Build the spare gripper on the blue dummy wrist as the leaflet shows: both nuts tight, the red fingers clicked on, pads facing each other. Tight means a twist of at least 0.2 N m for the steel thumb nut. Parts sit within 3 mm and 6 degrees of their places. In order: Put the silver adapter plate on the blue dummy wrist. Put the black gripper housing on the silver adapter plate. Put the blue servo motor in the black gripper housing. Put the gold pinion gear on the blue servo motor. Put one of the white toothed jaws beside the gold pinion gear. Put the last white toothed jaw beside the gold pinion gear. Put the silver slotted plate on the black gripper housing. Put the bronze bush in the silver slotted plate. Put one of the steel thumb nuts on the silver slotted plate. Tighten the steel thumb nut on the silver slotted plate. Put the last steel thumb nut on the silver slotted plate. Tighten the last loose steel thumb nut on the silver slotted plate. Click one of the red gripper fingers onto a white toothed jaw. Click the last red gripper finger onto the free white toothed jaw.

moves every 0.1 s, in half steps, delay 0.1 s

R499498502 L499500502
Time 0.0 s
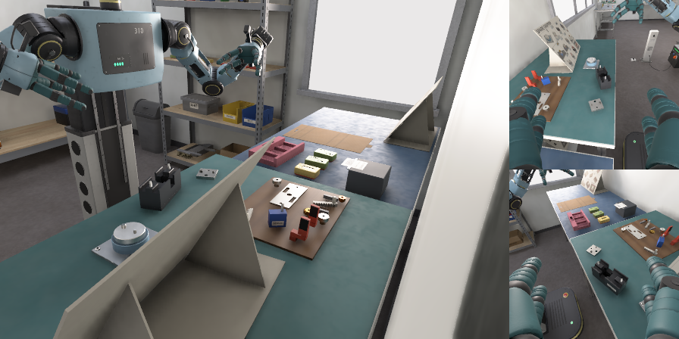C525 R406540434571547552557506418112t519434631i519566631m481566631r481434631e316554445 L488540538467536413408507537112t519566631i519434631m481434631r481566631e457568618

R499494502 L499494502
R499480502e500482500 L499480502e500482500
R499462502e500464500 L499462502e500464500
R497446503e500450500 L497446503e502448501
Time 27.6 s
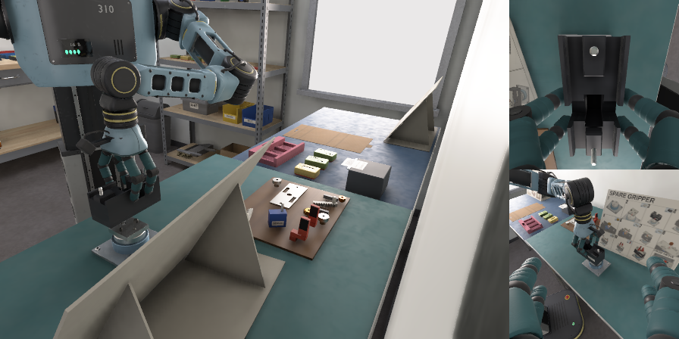C525 R373526377585547522522506403112t519434631i519566631m481566631r481434631e294540422 L440582402500600500414500552050t519533630i519467631m481467631r481533631e489536461

L507516479
L505514491
L502512499
L499510503
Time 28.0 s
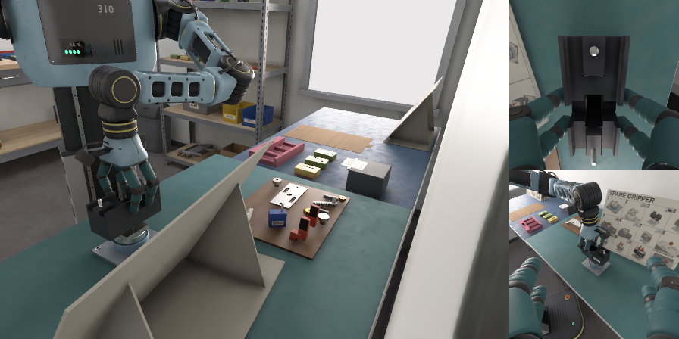C525 R373526377585547522522506403112t519434631i519566631m481566631r481434631e294540422 L442585397500600500414500552050t519533630i519467631m481467631r481533631e487536459

L499510503
L499510503
L501510502
L502506504
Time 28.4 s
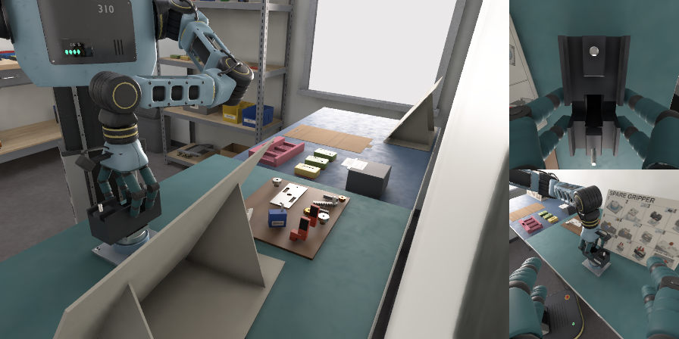C525 R373526377585547522522506403112t519434631i519566631m481566631r481434631e294540422 L441588397500600500414500552050t519533630i519467631m481467631r481533631e487537459

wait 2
L500502504t500492499i500513498m500512498r500488498
Lt500501500i500501500m500501500r500501500
Lt500502500i500498500m500498500r500502500
Lt500504500i500496500m500496500r500504500
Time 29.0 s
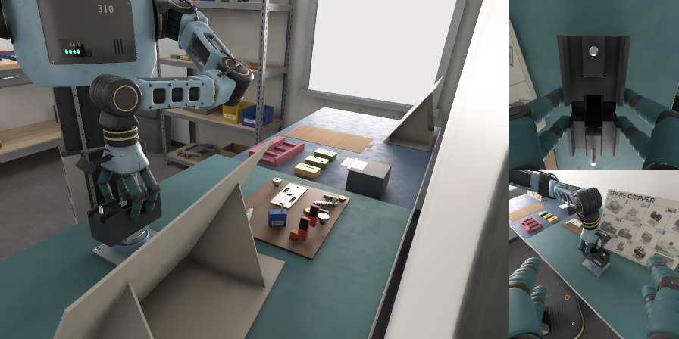C525 R373526377585547522522506403112t519434631i519566631m481566631r481434631e294539422 L442589397500600499414500552052t519534630i519465631m481465631r481534631e487537459

Lt500509500i500491500m500491500r500509500
L501498502i500491500m500491500
L501498502i500494500m500494500r500506500
Li500498500m500498500
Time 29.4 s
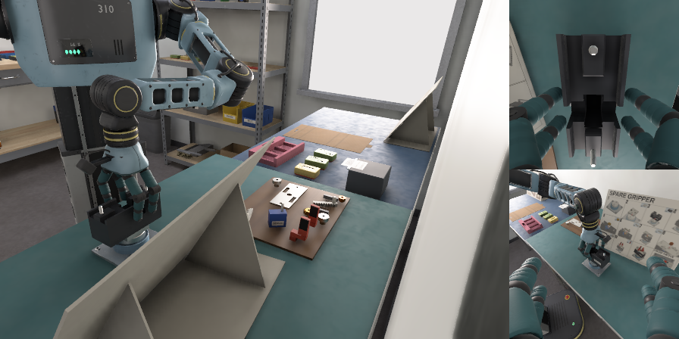C525 R373526377585547522522506403112t519434631i519566631m481566631r481434631e294540422 L442589397500600499414500552069t519542631i519457631m481458631r481542631e487537459

hold
Lt500500501
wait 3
L501482502t500495500i500506500m500506500r500494500
L502462504t500489500i500512500m500512500r500488500
L504436504496496500500t500489500i500512500m500512500r500488500e510484497
